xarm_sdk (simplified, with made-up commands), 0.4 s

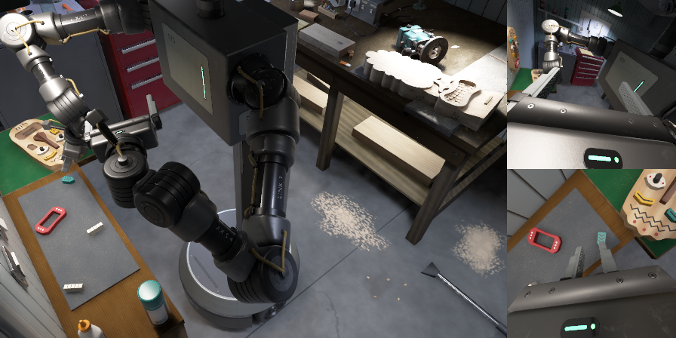R 474 -280 115, 44 -23 -87, -46 -89 0, 28. L 360 131 548, -35 -94 -7, -93 34 12, 110. Base. Camera 534 790 1056, -42 -53 -74, -79 61 0
right.set_servo_cartesian([473.8, -280.4, 115.2, 179.9, -29.5, -27.4])
right.set_gripper_position(220)
left.set_servo_cartesian([359.5, 131.5, 548.5, 119.0, -81.9, -49.2])
left.set_gripper_position(850)
base.move(0.0, 0.0, 0.0)

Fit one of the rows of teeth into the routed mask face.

right.set_servo_cartesian([483.0, -185.9, 112.4, 179.9, -29.0, -13.9])
left.set_servo_cartesian([359.3, 131.0, 548.7, 119.2, -81.9, -49.3])
